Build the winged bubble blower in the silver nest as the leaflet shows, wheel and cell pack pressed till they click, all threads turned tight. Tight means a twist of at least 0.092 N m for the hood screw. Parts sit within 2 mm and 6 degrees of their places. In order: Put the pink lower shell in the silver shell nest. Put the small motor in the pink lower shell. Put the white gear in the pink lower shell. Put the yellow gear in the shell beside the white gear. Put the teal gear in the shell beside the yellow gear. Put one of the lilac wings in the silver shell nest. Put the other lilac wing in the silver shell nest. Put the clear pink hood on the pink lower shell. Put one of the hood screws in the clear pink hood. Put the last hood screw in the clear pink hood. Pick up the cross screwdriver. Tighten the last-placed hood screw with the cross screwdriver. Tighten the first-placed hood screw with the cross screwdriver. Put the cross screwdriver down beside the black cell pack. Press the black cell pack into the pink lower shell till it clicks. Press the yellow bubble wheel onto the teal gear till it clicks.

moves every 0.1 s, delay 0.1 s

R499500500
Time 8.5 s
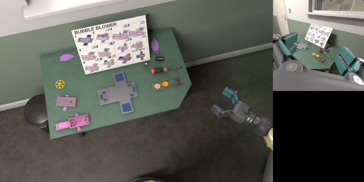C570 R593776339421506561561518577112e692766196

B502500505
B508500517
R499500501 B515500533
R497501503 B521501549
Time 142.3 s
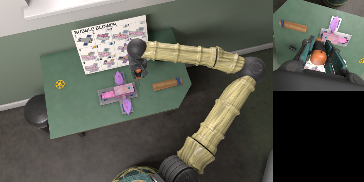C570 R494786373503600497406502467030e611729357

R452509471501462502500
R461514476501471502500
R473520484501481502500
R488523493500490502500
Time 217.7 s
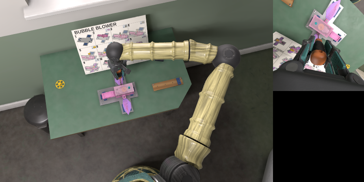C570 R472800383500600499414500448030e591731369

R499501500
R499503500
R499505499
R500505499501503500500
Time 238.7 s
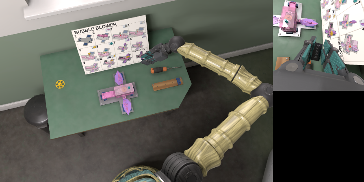C570 R504816408433574499498501600025e637758337

R448499458499493501500
R448501459500493501500
R450503460500493500500
R451505461499494501500e471481525
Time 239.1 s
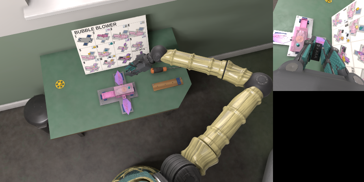C570 R481816389434574491488501599025e626748348

R452506462499494501500e465482527
R454509463499493501500
R455511465500494501500
R461517469500495501500
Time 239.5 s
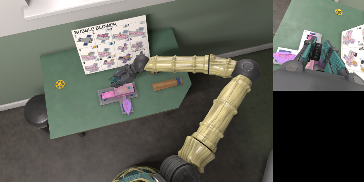C570 R460820373434574485479502598025e610739360

R472524477500496500500
R486526488
R497523498500500501500
R501513501
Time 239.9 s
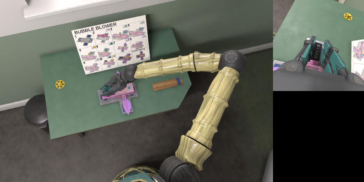C570 R452830367435574482475502597025e599738366

hold
R499500500
hold
hold
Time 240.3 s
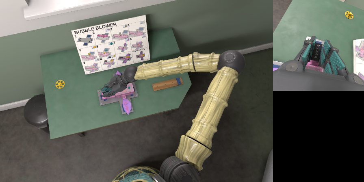C570 R452831367435574482476502597025e599738366

hold
R501499500
R501499501
hold
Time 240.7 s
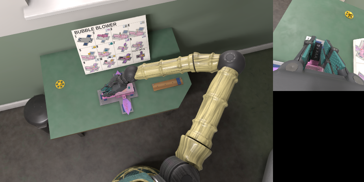C570 R453831368435574482476502597025e599738366

R500500501
hold
hold
R500500499
R499502498
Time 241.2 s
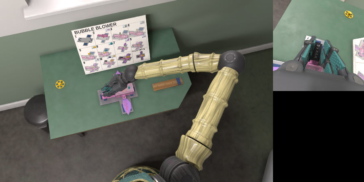C570 R453831368435574482476502597025e599739366

R499504498
R499506499
R500506500501500500500
R500505499
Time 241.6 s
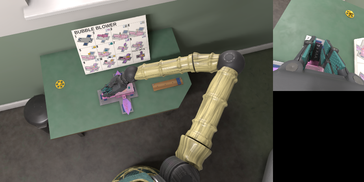C570 R453833368435574483476501597025e598739367

R500505499
R500504499
hold
hold
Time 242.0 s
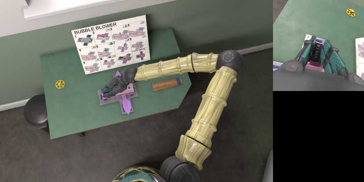C570 R453835367434574483476501597025e598739367

R500502500
R500504500
R500506500
R500508500
